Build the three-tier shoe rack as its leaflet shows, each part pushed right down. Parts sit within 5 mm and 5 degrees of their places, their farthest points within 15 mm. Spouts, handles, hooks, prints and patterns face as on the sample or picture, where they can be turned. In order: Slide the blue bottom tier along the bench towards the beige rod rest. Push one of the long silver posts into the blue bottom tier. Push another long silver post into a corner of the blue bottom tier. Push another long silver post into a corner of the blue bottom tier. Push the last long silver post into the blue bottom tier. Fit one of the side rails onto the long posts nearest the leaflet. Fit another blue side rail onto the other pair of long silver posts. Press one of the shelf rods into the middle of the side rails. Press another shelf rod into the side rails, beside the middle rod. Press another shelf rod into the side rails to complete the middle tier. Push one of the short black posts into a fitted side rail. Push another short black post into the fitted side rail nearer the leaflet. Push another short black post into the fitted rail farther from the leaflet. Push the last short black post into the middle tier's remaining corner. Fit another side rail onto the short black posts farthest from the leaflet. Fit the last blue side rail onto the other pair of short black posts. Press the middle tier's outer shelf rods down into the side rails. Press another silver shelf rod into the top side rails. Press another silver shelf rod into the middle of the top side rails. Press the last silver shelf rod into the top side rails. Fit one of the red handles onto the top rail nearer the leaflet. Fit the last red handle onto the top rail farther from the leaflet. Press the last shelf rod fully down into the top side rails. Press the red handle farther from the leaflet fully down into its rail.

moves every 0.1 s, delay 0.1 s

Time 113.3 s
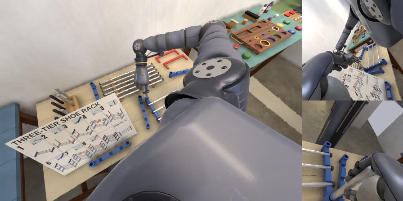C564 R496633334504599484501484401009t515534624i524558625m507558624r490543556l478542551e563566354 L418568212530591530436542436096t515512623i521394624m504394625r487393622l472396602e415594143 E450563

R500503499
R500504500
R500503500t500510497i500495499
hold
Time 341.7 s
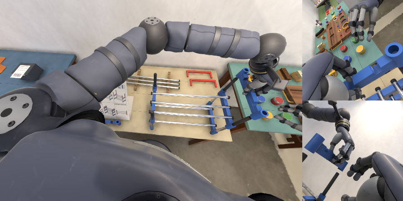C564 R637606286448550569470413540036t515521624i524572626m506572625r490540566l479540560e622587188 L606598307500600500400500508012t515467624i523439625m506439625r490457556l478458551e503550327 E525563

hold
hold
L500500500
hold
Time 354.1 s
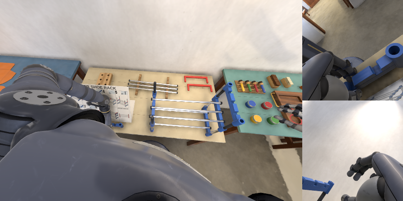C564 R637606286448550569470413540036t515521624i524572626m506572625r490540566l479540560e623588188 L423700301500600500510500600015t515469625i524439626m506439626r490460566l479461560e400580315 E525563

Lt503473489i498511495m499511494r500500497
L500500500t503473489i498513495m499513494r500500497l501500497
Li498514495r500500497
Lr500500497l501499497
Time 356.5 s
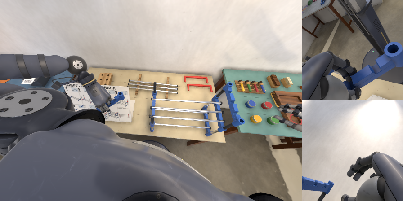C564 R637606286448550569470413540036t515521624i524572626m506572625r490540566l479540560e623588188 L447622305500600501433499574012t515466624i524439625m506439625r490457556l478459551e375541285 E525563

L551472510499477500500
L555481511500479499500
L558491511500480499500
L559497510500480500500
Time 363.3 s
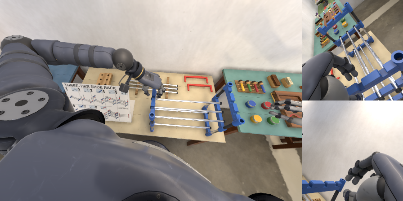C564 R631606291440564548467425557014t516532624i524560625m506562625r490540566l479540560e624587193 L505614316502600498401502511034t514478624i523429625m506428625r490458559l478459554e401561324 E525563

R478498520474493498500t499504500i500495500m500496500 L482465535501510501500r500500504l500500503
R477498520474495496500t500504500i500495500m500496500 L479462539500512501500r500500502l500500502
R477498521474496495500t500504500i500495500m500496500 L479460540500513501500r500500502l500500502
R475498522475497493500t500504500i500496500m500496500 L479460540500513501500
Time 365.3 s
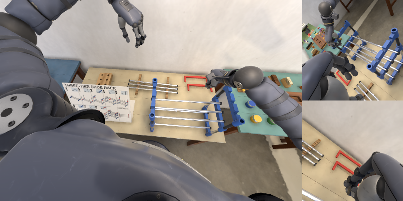C564 R578621328500600500508500600000t514541624i523548625m506551624r490541560l479540554e624582241 L484574356500600500414500550036t514479624i524428625m506428625r490460566l478461559e404547327 E525563

R512542485
R508535490
R504527495
R501515498t500503499
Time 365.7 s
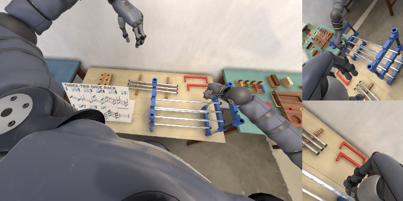C564 R582638323500600500508500600000t514541624i523547625m506551624r490542561l478540555e624588231 L484574357500600500414500550036t514479624i524428625m506428625r490460566l478461559e404547328 E525563

R500505500
hold
hold
R501509500e500500500
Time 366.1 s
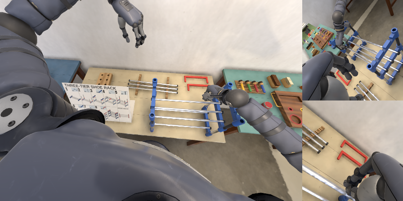C564 R582640323500600500508500600000t514541624i523547625m506551624r490542561l478540555e624589230 L484574356500600500414500550036t514479624i524428625m506428625r490460566l478461559e404547328 E525563

R501518500501501500500
R500518500
R500514500
R501510500
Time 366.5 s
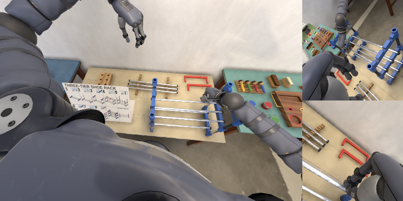C564 R583647323500600501509499600000t514541624i523547625m506551624r490542561l478540555e623592229 L484574356500600500414500550036t514479624i524428625m506428625r490460566l478461559e404547327 E525563

R500510499
R500511499499500500500
R500512498
R500511497i501503500
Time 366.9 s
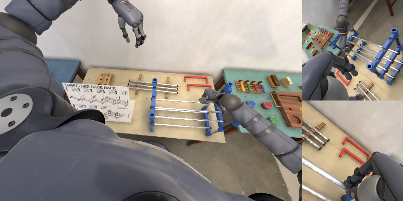C564 R583650323500600501509499600000t514540624i523547625m506550623r490542561l478540555e622593229 L484574357500600500414500550036t514479624i524428625m506428625r490460566l478461559e404547328 E525563

Rt501511496i500498499m500498500
Rt501507498i500499500m500500501r500499501l501499501
hold
Rr500499502 Lt501497500i500503500m500503500
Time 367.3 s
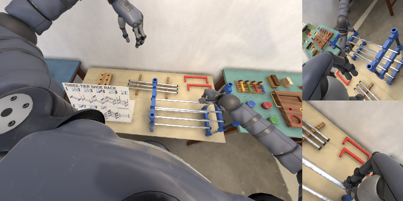C564 R583651323500600501509499600000t514541624i524547625m506549623r490541561l479540556e622593229 L484574357500600500414500550036t514479624i524428625m506428625r490460566l478461559e404547328 E525563

R500503497l500500501 Lt501496500i500504500m500504500
R500498498499500500500 Li500504500m500504500
R500497499t502507499i499497499 Lt500497500i500504500m500504500
R500494500t502507498i499499499 L502500498500501500500t500497500i500504500m500504500
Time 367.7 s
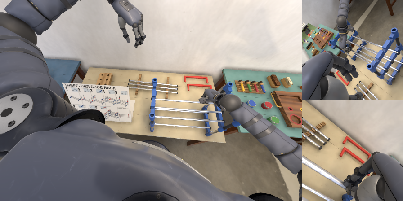C564 R583650323500600500509500600000t514542623i524548625m506551624r490540563l478539557e622593229 L484574356500600500414500550029t515475624i524432625m506432625r490460566l478461559e404547327 E525563

R500484500t502508498i499498499m500498500 L508499487500505500500t500497500i500504500m500504500
R500474500t502509497m500497499 L515499475500509500500t500497500i500504500m500504500
R502466498500497500500t502510496i499497498m500496498r500500499 L523500464500512500500t500497500i500504500m500504500
R504460496500493500500e514477498 L528500456500515500500t500497500i500504500m500504500
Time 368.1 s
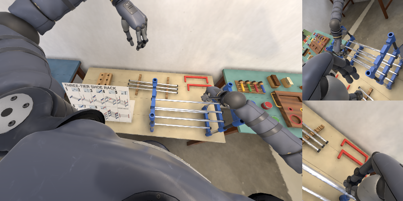C564 R583642323500600500508500600000t514542624i524547625m506551624r490540563l478540557e623591229 L489574349500600500419500558020t515472624i524437625m506437625r490460566l478461559e406548328 E525563

R506453495500489500500t502508497i499499499m499497499r500501497l501501498e516471497 L531502451500516500500t500496500i500505500m500504500
R507447494500487500500t501503499i500502500m499500500e516469495 L531505451500517500500i500505500m500504500
R507444493500487500500l500501498 L529513453500518500500t500496500i500505500m500504500
R507443493499487500500i501502500 L527523455499519500500t500496500i500505500m500504500
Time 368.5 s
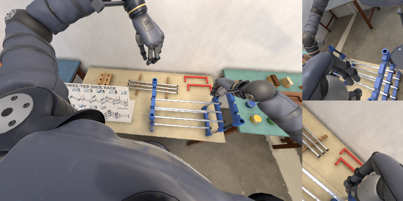C564 R585621320500600501492499600000t514541624i523547625m506551624r490541560l479540555e629579228 L501576328499600501436499577011t515468624i524443625m506442625r490460566l478461559e413548334 E525563

R507443494499486500500t501504499 L524534461499520499500t500496500i500505500m500504500e531513513
R508444493500486500500 L521542468499521499500t500496500i500504500m500504500e531515511
R510445490500484501500 L516548475500520500500t500496500m500504500
R514447487499482501500t501503499r500500501 L512552480500518500500t499496500m500503500
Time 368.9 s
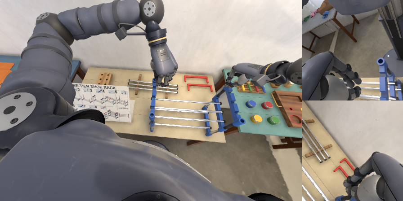C564 R589593316500600501468499595000t514541624i524547625m506551624r490541560l478541554e635564225 L512594311499600500465499594000t516463624i524449626m506447625r490460566l478461559e430556340 E525563

R521453480499483500500l501499501 L510555483500517499500t499496500
R528461474500484500500 L510555484500517499500t500496500
R533474468500485501500i501502500 L510555484500517500500t500498500i499502500m500501500e526526499
R535485466499487501500 L510554485500517500500t501490496i498506497m500506497r500500499l500500499e526523498
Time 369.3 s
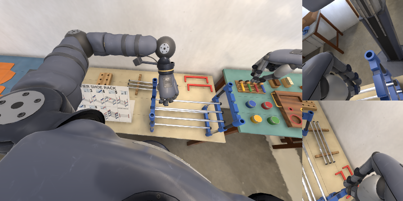C564 R599576307500600501448499585000t514541624i524547625m506551624r490541561l479540555e637559220 L516615305500600500488500599000t515459624i524449626m506449625r490460566l478461559e438566340 E525563

R530493472499490500500 L508547487500515500500t502480491i497511495m499510494r500500497l501500497e523523496
R522498480500493500500 L506539490500512500500t503478490i497511495m499511494e518520495
R510500490 L503532495500507499500t502488496i498506498m499506498r500500497l501499497
R502500498 L501525498t501498499i500501500m499501500r500500497l501500498
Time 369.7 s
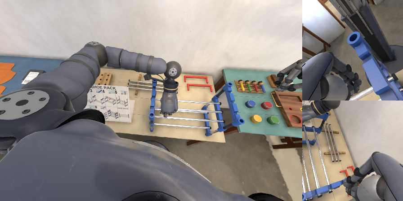C564 R610574297500600501437499578000t514541624i524547625m506551624r490541561l479540555e637556208 L519635300500600500508500600000t515457623i524451625m507451624r490460563l479461557e448576339 E525563

L499515499t500500499i500501500m499500500r500500497l500500498
Rt500503499 Lr500500497l500500498
Lr500499499
hold
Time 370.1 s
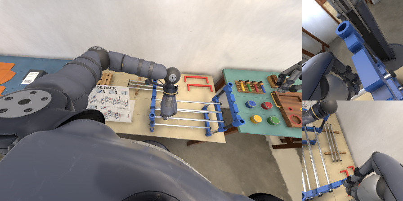C564 R610574296500600501437499578000t514541624i524547625m506551624r490541561l479540555e637555207 L519641299500600500509500600000t515459623i524450626m506450625r490460560l479460554e450580337 E525563

Lt500497500l500500501
R500500500
L500499501m500501500
Lt500497499i499502499
hold
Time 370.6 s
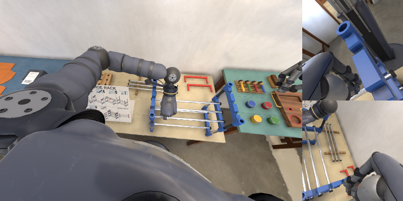C564 R610574296500600501437499578000t514541624i524547625m506551624r490541561l479540555e637555207 L519640299500600500509500600000t515459624i524450626m506450625r491459560l479460555e449580337 E525563

L500500500r499500500
Lm500501499
hold
L500505500
L500514500
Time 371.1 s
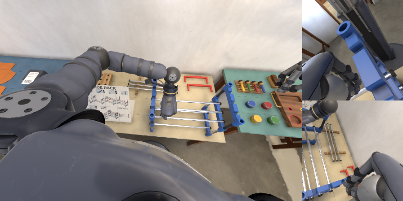C564 R610574296500600501437499578000t514541624i524547625m506551624r490541561l479540555e637555207 L519640299500600500509500600000t515459624i524450625m506450625r490459560l478460555e449580337 E525563

L500518500500500501500
L500516500
L500513500
L499511499
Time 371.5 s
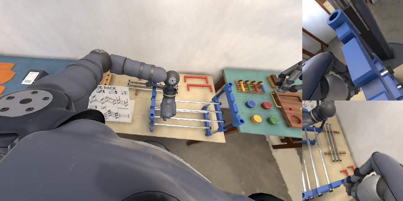C564 R610574296500600501437499578000t514541624i524547625m506551624r490541561l479540555e637555207 L519647300499600500509500600000t515459624i524450625m506450625r490459560l478460555e450583336 E525563

Rt501503499 L499510500
L499510501501499500500
L500509502
L500508503t501489497i499505498m500503500r500500501
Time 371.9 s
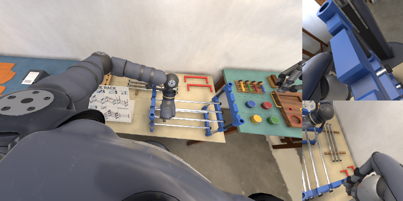C564 R610574296500600501437499578000t514541624i524547625m506551624r490541561l479540555e637556207 L519650299500600500509500600000t515459624i523450625m506452623r490459560l478460555e451584335 E525563

Lt504471486i496513493m499510495
Lt507458473i494521488m498517489r500499499l500499499
Li493523488r500499498l500499498
R500500501 L499505502t506464478i495521490m499513492
